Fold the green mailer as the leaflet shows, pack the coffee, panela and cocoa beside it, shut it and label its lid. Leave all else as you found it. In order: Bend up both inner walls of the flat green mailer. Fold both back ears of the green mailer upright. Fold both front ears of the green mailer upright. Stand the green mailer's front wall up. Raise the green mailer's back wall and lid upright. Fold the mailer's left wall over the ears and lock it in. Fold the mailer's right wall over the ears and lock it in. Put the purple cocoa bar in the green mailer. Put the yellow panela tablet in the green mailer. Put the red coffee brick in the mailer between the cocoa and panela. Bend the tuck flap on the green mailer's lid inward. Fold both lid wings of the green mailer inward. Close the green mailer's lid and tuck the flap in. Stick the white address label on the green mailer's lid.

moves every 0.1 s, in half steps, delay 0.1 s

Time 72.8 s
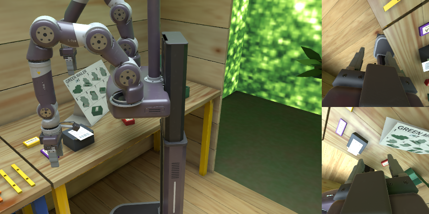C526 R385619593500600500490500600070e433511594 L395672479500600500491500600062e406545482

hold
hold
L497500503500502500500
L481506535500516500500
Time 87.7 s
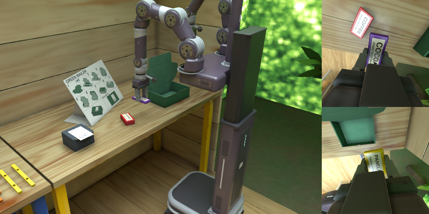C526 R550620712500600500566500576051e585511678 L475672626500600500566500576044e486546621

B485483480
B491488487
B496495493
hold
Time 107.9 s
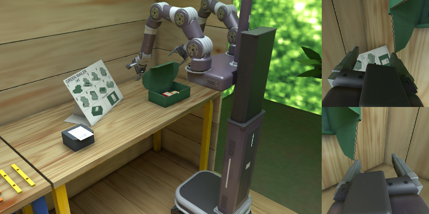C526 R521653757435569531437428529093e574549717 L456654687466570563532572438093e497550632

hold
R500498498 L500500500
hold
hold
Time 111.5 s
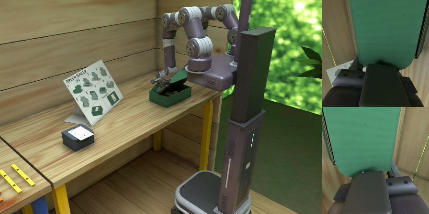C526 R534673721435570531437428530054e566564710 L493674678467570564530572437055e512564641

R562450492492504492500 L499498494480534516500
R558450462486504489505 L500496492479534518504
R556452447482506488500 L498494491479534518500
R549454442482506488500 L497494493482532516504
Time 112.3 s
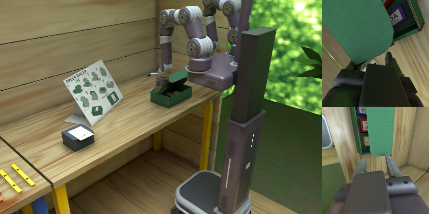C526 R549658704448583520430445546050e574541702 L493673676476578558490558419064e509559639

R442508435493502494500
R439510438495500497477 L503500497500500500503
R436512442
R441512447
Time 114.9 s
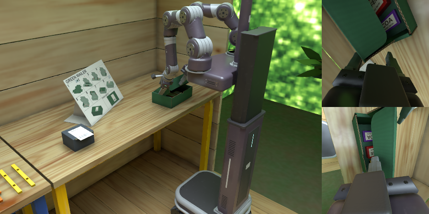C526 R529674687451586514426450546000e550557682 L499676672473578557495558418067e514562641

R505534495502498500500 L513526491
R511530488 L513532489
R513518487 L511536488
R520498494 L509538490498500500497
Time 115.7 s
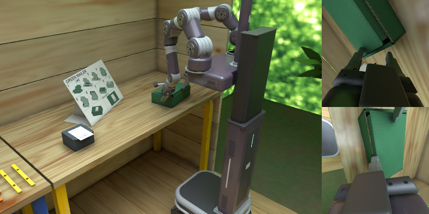C526 R536677686450586514426450545000e551560685 L502689669473578557495558419067e513576644

R523492516493524496500 L503510497
R525496524487538495500 L501508496
R531496532485550494500 L501502496
R535496535483556492500 L497470493
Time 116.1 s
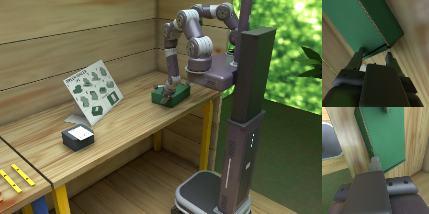C526 R541676691456588518437456564000e553557688 L502690669473577558495559420067e513577644

R533494535483556492500 L493434488498500501497
R535492533483556494500 L476424480504498501500
R536494531483556494500 L456438467510496500495
R536496531481556491500 L433458455518494500500
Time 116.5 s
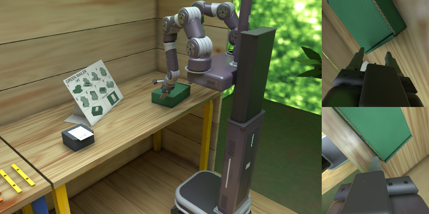C526 R549675699469593521468469589000e558552693 L499678666473576559496560420058e508564636

R531496532481554491500 L414474447527490500494
R531494532483554492500 L405480442529490501500
R534494531483556492500 L405480440529490501495
R534494529483556492500 L406480438529490501500
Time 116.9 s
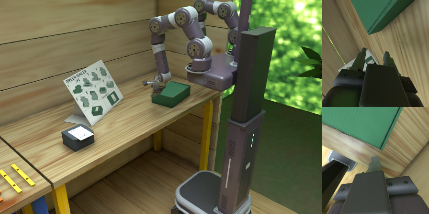C526 R554674705482597518500481598000e562549698 L483673657469566568500572430052e494566620

R534494529483556494500 L408480437529490501495
R534494531481554495500 L410480437528488503500
R534494531479554495500 L410480437526488502494
R533494533481556491500e529494536 L410480439527490500500
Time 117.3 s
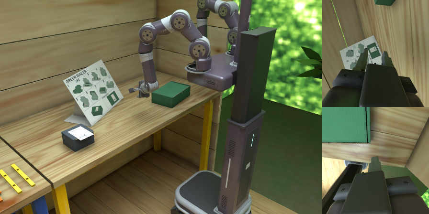C526 R562673712493599510540494591000e569546705 L463669643463550579504585448042e483571597

R530496528486552490500e519498531 L410480439529490501495
R519498517491532494500 L408482439529490501500
L408480439527490500495
R502498499500502500500 L410478437527490500500
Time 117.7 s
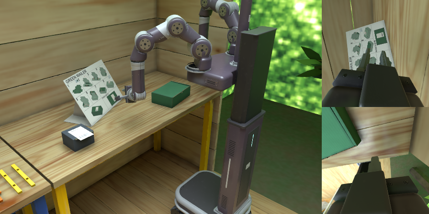C526 R567672718500600500569500573000e574545711 L443666630458532585507594467031e478579582

L417480441526488502500
L449488463516492502500
L484494490
hold
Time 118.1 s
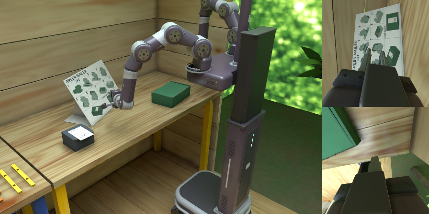C526 R567672718500600500570500572000e574545711 L426662618453518586509598485026e476587574

L503496503
hold
hold
B500503504
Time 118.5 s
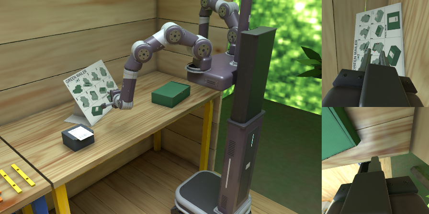C526 R567672718500600500569500572000e574545711 L426662619452518586508598484026e476587574

B499512517
B497523534
B495534549
L495502488502500499500 B494541559
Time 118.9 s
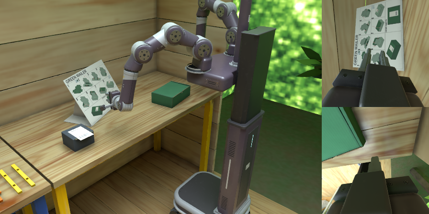C526 R557672712500600499564501577000e560545702 L423662603446518582509598485026e475587556

B493545565
B493544564
B494540558
B496531545
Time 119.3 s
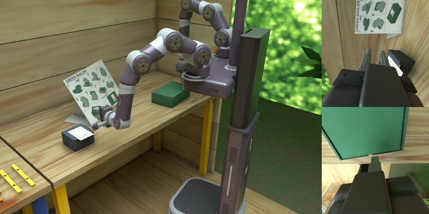C526 R531672690500600500551500586000e539545685 L417662560433518572512598488026e476587528

B497519529
B499508512
hold
hold
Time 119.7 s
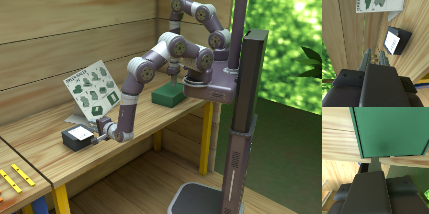C526 R519672676500600500542499591000e527546672 L417662536427517566513598489026e480586511

hold
hold
hold
hold
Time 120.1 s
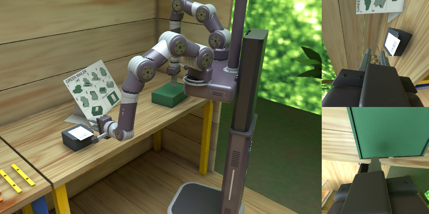C526 R519672677500600500542500591000e527545672 L417662538427518566513598488026e479587511

hold
L501502504
L498526508501500502500
L492552508505500505497
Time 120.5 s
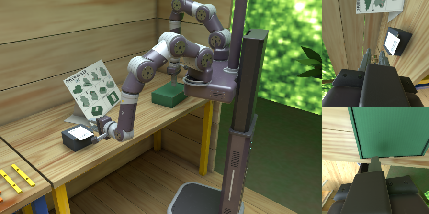C526 R519672677500600500542500591000e527545672 L417662537427518566513598488026e479587511

L489566510506500508500
L489570512506498508500
L490568514504498507500
L488562518504498507497
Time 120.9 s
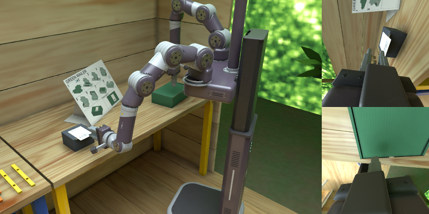C526 R519672677500600500542500591000e527545672 L415676539426511567508599493023e479605513

L477542525
L468522531
L470506530500498500500
L478500522500498500480
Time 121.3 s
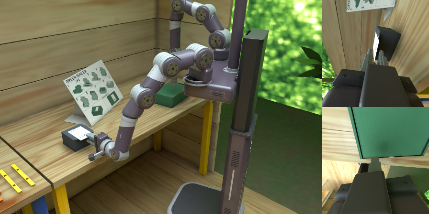C526 R519672677500600500542500591000e527545672 L409685545426507567505600495020e479619519

L489498512
R500498500500498500500 L497494505
R484498498501488502500 L500478500499500498500
R464498497503478505500 L508456494495500495500
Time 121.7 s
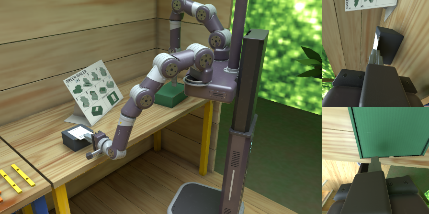C526 R519672677500600500542500591000e527545672 L406685547426507566505600495000e478620521

R444496493506464508500e487504470 L518438486493500494500
R426496491508450510500e484506463 L528432484492500492500
R416494490509444513500 L537436501494498492500
R416494488510446511500 L543448527495498495500
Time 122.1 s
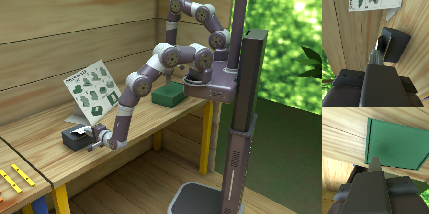C526 R506672675495600503517498599000e524546667 L409674545426514565510599491000e476602518

R416496490510446511500 L547466563497496497500
R414496490510444511500 L550478590500494500500
R414496488510446511500 L554484603502492500500
R414496488510446511500 L555486606502492500500
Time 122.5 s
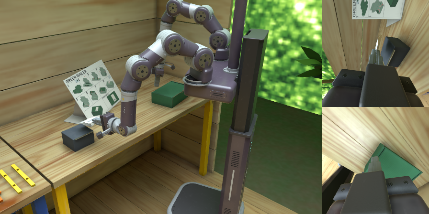C526 R485670672484599507471489595000e516549659 L420666559423518561514598489000e475587529

R417494486512446509500 L556486602502492500500
R415494486512446509500 L554486601501492502500
R415494486514446510500 L554486601500492502500
R415494486514446510500 L554486603500492500500
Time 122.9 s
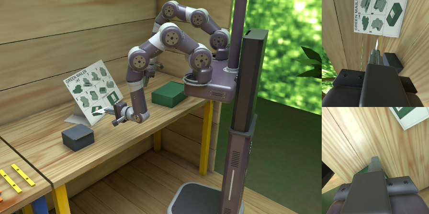C526 R466669669475597508437478574000e511552655 L431664581419517555514598490000e476584552

R415494486510446509500 L554486601502492500500
R421494487506448510500 L554486601502492500500
R453494491503468507500 L554486601500492500500
R484496496501488504500 L554486601500492502500
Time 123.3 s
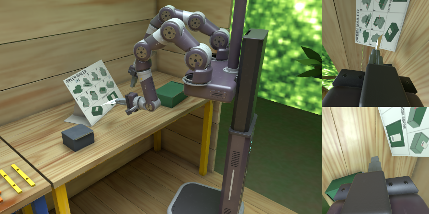C526 R449669666468595504416469544000e508558654 L442661603415518550516598491000e486582581

L556484602501492502500
L556484602502490500500
L554486599500490500500
L550488592500492500500
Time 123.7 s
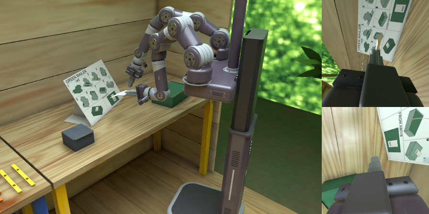C526 R448668665467594503415468542000e508558654 L451659622412517545515599492000e500580599

L532492557
L512496519500498498500
hold
L499498496
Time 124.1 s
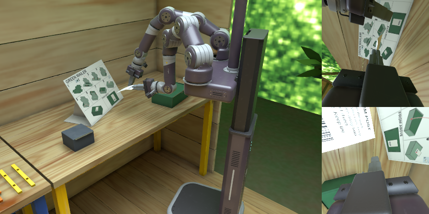C526 R448668666466594503415468542000e508558654 L458657635411517542516598492000e512578608

hold
hold
hold
R504498499 L501498496
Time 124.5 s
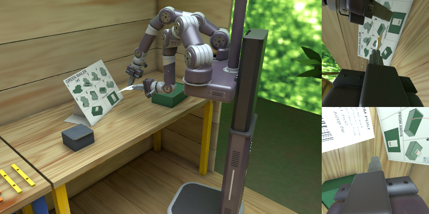C526 R448668665466594503415468542000e508558654 L458657635411518542516598492000e512578608

hold
hold
hold
B499498499
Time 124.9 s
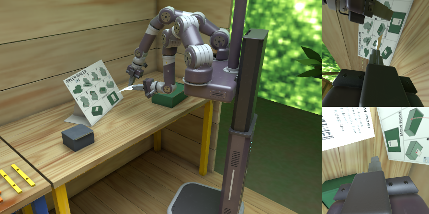C526 R448668665466594503415468542000e508558654 L458657635411518542516598492000e512578608

B496491498
B491480495
L505496503500500502500 B486470492
B482460490
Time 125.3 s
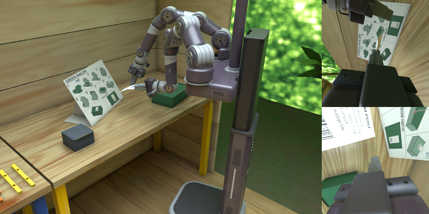C526 R453669670467594504415468543000e512558657 L462658639411518543516598493000e515578611

B479453488
B476447486
R502498500 B474443485
B472440485
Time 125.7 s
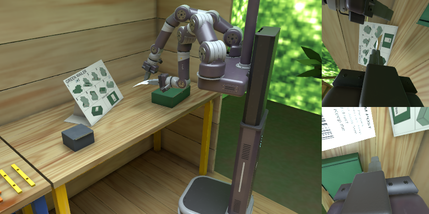C526 R475668690467594505417468546000e531558673 L483657659413517546515599492000e533578627

B472440484
B473441484
L502498499 B474444485
B476449487
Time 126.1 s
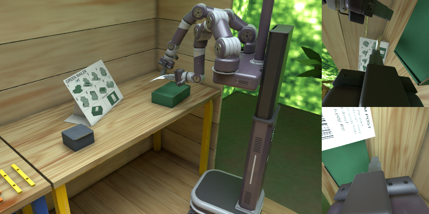C526 R502668713467594506420468550000e557558693 L509657682415517550515599491000e556578647

B480457489
B484465491
B488474493
B493484496
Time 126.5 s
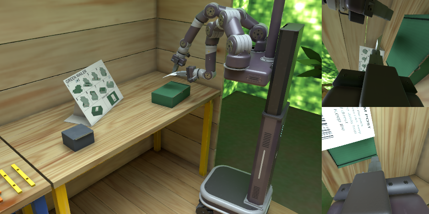C526 R521668728467594507421468553000e577558708 L527657696417517552514599490000e575578661

hold
hold
R494500490 L497506493 B500500500
R482502471 L502546490
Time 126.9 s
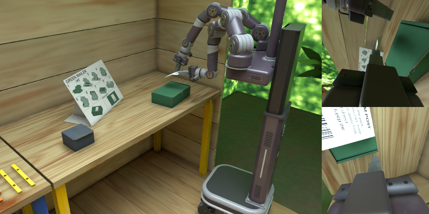C526 R523669729467594508421468553000e581558710 L529658698417517553515598491000e579579664

R470506452498500501500 L507584487
R463510440 L505586487
R458512436 L502572490
R458514436500498500500 L501558494
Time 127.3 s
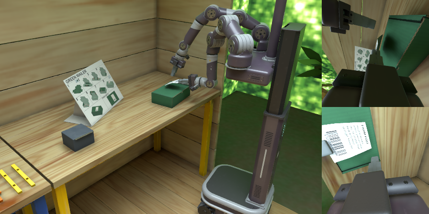C526 R517670719467594507422469553000e578561705 L529673696417517553514599491000e579593665

R461520439498498501500 L503546495
R470540452 L503526497
R481554469
R493546486
